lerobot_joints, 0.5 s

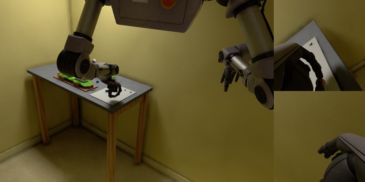R joints -36 30 139 9 -65 24, 307 -330 1006, 0 0 -100, 100 0 0, 96, tips 15 -12 123, 26 105 124, 5 106 125, -16 106 122, -40 102 103. L joints -37 4 113 15 -40 -19, 242 260 819, 0 0 -100, -97 24 0, 3, tips 15 -32 108, 22 -57 110, 5 -44 64, -12 -42 56, -27 -39 52. Torso joints 764. Base. Camera -683 -166 1348, 86 27 -43, 33 -94 8
{"right_j1.pos": -35.7, "right_j2.pos": 29.7, "right_j3.pos": 139.2, "right_j4.pos": 9.4, "right_j5.pos": -64.6, "right_j6.pos": 24.5, "right_grip.pos": 100, "right_thumb_x.pos": 15.0, "right_thumb_y.pos": -12.1, "right_thumb_z.pos": 123.1, "right_index_x.pos": 25.9, "right_index_y.pos": 105.4, "right_index_z.pos": 124.4, "right_middle_x.pos": 5.0, "right_middle_y.pos": 106.3, "right_middle_z.pos": 125.3, "right_ring_x.pos": -16.1, "right_ring_y.pos": 106.2, "right_ring_z.pos": 121.7, "right_little_x.pos": -39.7, "right_little_y.pos": 102.0, "right_little_z.pos": 103.2, "left_j1.pos": -37.4, "left_j2.pos": 3.7, "left_j3.pos": 112.7, "left_j4.pos": 14.9, "left_j5.pos": -39.6, "left_j6.pos": -19.1, "left_grip.pos": 3, "left_thumb_x.pos": 14.7, "left_thumb_y.pos": -32.1, "left_thumb_z.pos": 108.4, "left_index_x.pos": 21.7, "left_index_y.pos": -56.7, "left_index_z.pos": 110.1, "left_middle_x.pos": 5.0, "left_middle_y.pos": -43.9, "left_middle_z.pos": 63.6, "left_ring_x.pos": -11.7, "left_ring_y.pos": -42.1, "left_ring_z.pos": 56.2, "left_little_x.pos": -27.4, "left_little_y.pos": -38.8, "left_little_z.pos": 52.0, "t1.pos": 763.8, "forward.pos": 0.0, "left.pos": 0.0, "turn_left.pos": 0.0}

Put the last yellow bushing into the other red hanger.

{"right_j1.pos": -35.6, "right_j2.pos": 29.6, "right_j3.pos": 139.2, "right_j4.pos": 9.4, "right_j5.pos": -64.7, "right_j6.pos": 24.4, "right_grip.pos": 100, "right_thumb_x.pos": 15.0, "right_thumb_y.pos": -12.0, "right_thumb_z.pos": 123.1, "right_index_x.pos": 25.9, "right_index_y.pos": 105.4, "right_index_z.pos": 124.4, "right_middle_x.pos": 5.0, "right_middle_y.pos": 106.3, "right_middle_z.pos": 125.3, "right_ring_x.pos": -16.1, "right_ring_y.pos": 106.2, "right_ring_z.pos": 121.8, "right_little_x.pos": -39.7, "right_little_y.pos": 102.0, "right_little_z.pos": 103.2, "left_j1.pos": -43.9, "left_j2.pos": 9.0, "left_j3.pos": 115.0, "left_j4.pos": -15.8, "left_j5.pos": -37.6, "left_j6.pos": 36.8, "left_grip.pos": 0, "left_thumb_x.pos": 16.1, "left_thumb_y.pos": -37.8, "left_thumb_z.pos": 105.5, "left_index_x.pos": 20.7, "left_index_y.pos": -50.8, "left_index_z.pos": 107.0, "left_middle_x.pos": 5.0, "left_middle_y.pos": -44.5, "left_middle_z.pos": 63.6, "left_ring_x.pos": -11.7, "left_ring_y.pos": -42.2, "left_ring_z.pos": 56.7, "left_little_x.pos": -27.6, "left_little_y.pos": -40.5, "left_little_z.pos": 51.4, "t1.pos": 763.8, "forward.pos": 0.1, "left.pos": 0.2, "turn_left.pos": 0.0}
